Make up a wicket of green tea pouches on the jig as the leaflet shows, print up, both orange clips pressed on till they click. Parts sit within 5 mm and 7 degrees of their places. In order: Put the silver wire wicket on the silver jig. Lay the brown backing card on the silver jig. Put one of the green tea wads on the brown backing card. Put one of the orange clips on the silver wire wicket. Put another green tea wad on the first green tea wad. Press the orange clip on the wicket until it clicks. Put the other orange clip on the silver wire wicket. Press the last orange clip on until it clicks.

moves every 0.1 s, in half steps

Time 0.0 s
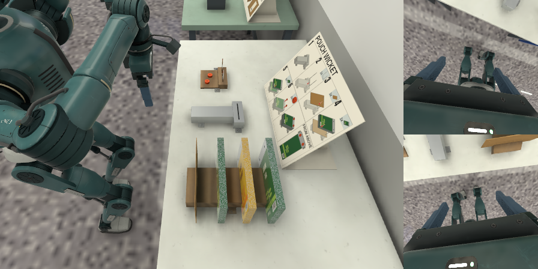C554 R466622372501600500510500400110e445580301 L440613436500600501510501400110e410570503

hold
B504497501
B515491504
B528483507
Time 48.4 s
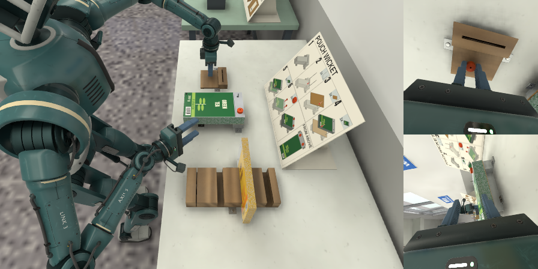C554 R499664373572507569500599490050e424665268 L512686465499600500498500400020e448608495

L527452448
L537452430
L542456424
L543460420
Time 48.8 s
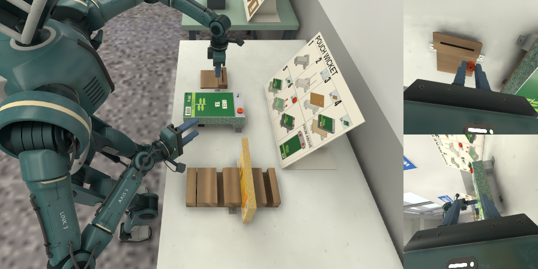C554 R499664373572507569500599490050e424665268 L521677451499600501498501400020e456604487

L543462420498500499500
L543462420e545484436
L543462420e542480431
L543462420
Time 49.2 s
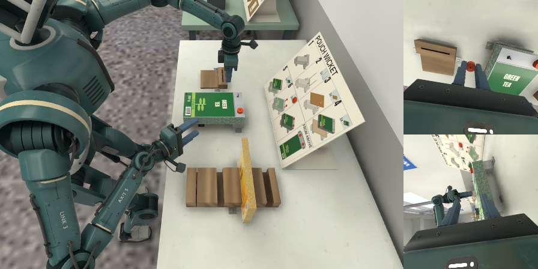C554 R499664373572507569500599490050e424665268 L530668433500600500498500400020e466600474

L543466420
L540476423
L537488430
L528498449
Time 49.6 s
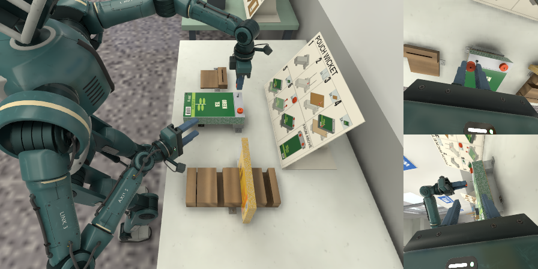C554 R499664373572507569500599490050e424665268 L539664417499600500498500400020e473601456

L516506469
L507506488
L502502497
hold
hold
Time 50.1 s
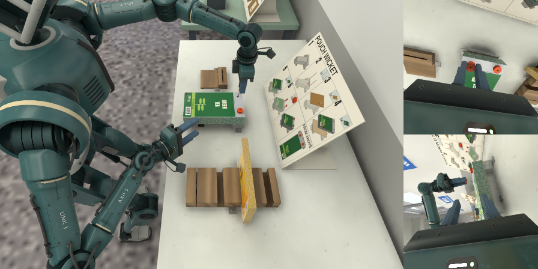C554 R499664373572507569500599490050e424665268 L540665415500600500498500400020e475602451

L497504500
L492508501
L489510502
L489510502
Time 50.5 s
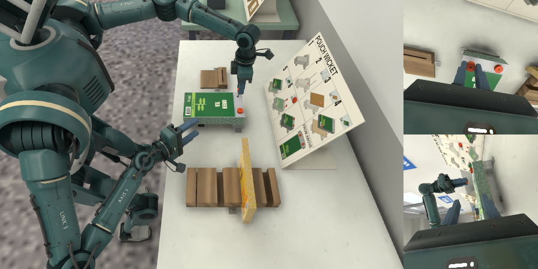C554 R499664373572507569500599490050e424665268 L539666415500600500498500400020e474602453

L493510500
L497510500
L500512500
L502514501
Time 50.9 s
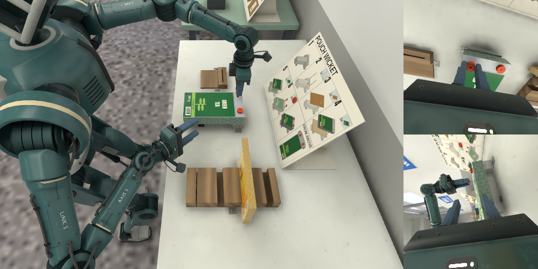C554 R499664373572507569500599490050e424665268 L538668415500600500498500400020e474603454

L500518500
L500524500e500502497
L500518500e500500497
Le501502498
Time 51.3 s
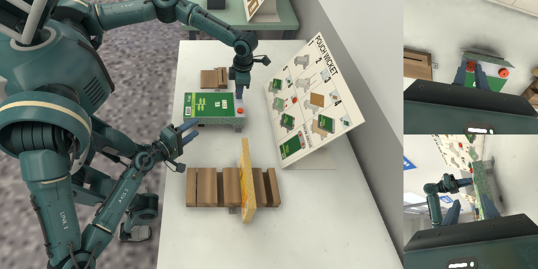C554 R499664373572507569500599490050e424665268 L538672415500600500498500400020e474604453

hold
hold
hold
hold
L500502500500500500510
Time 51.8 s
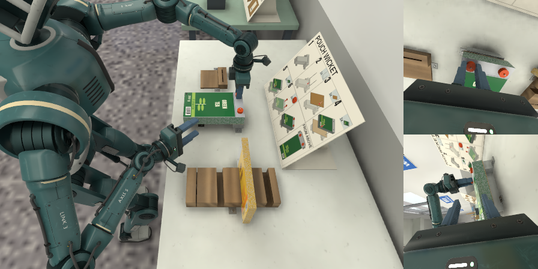C554 R499664373572507569500599490050e424665268 L538672415500600500498500400020e474605454

hold
hold
hold
L500496500
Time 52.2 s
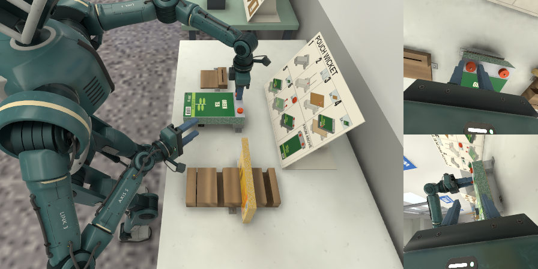C554 R499664373572507569500599490050e424665268 L538672415500600500498500400030e474605454

L500490500
L500484500
L500482500
L500486500
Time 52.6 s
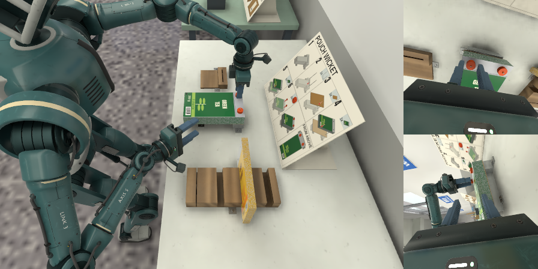C554 R499664373572507569500599490050e424665268 L538670415500600500498500400030e474603454

hold
hold
L500500500500500500482
hold
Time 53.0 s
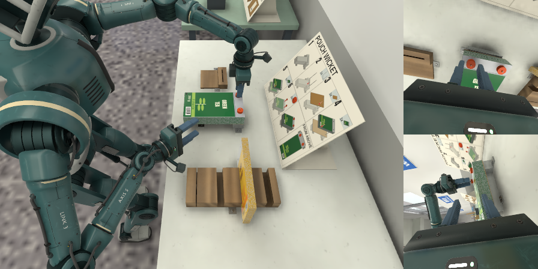C554 R499664373572507569500599490050e424665268 L538669415500600500498500400026e474603454

hold
hold
L500502500
L500512500
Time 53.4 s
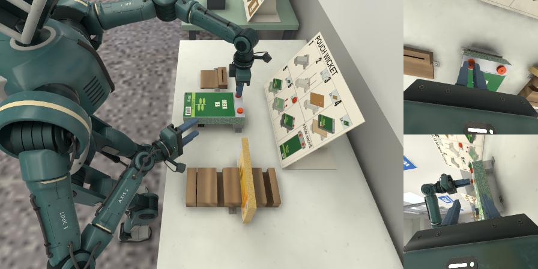C554 R499664373572507569500599490050e424665268 L538669415500600500498500400012e474603454

L500520500
L500524500
L498528499
L498530499
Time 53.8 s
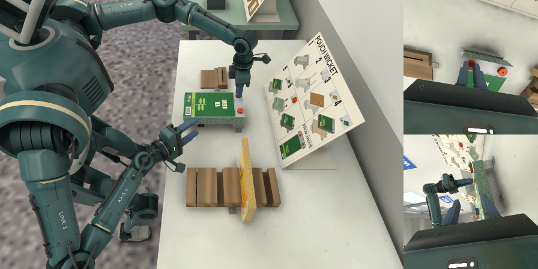C554 R498663373572507569500599490050e424665268 L538671415501600500498500400012e474604454

L498530499500500503500
hold
hold
L498518499
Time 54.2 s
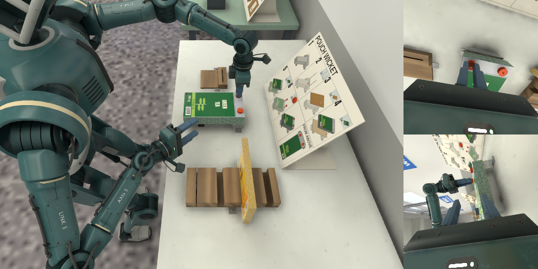C554 R498664373572507569500599490050e424665268 L538671415501600500498500400012e474604454

L498506499
L497478498
L494448495499500502540
L478430486500500500540e492452511
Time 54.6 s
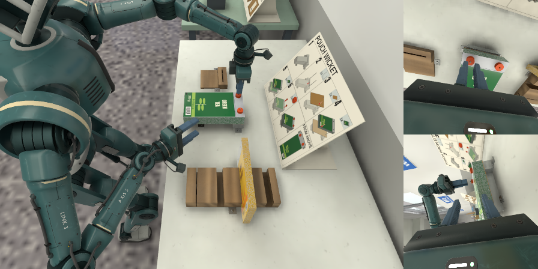C554 R499664373572507569500599490050e424665268 L537664414500600500498500400018e474602454

L458436473500500500540
L448450466500500500540
L450464467500500500540
L461476476500500500540
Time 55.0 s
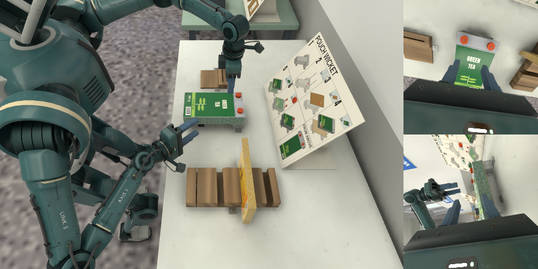C554 R499664373572507569500599490050e424665268 L526654408501600500498500400054e472593458

L476486485499500502540
L488496493499500502540
L497500498500500500540
L500500500500500500533
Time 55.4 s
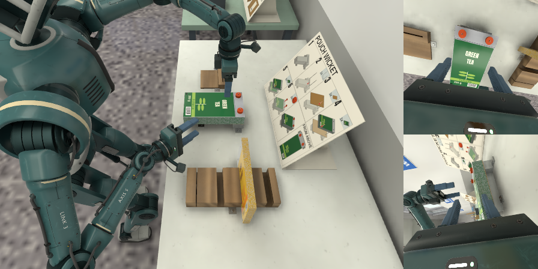C554 R499664373572507569500599490050e424665268 L524652406500600500498500400090e471592459

hold
L500500500
hold
hold
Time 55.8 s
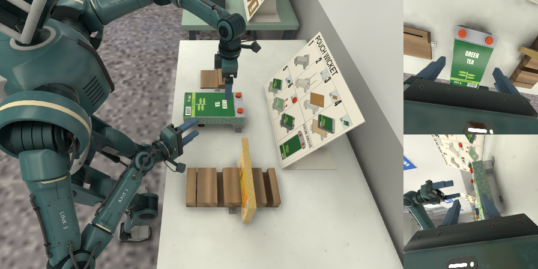C554 R499664373572507569500599490050e424665268 L524652406500600500498500400110e471592459

hold
hold
hold
hold
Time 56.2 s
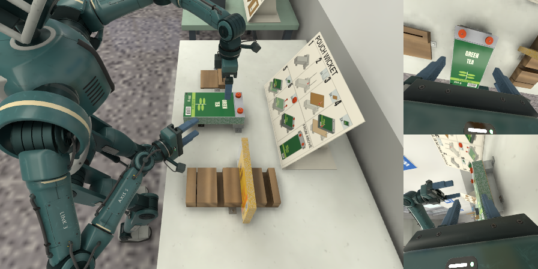C554 R499664373572507569500599490050e424665268 L524652406500600500498500400110e471592459

hold
hold
hold
hold
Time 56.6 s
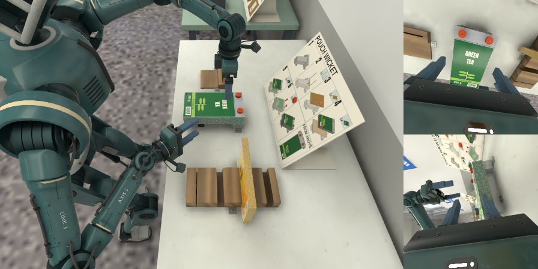C554 R499664373572507569500599490050e424665268 L524652406500600500498500400110e471592459

done
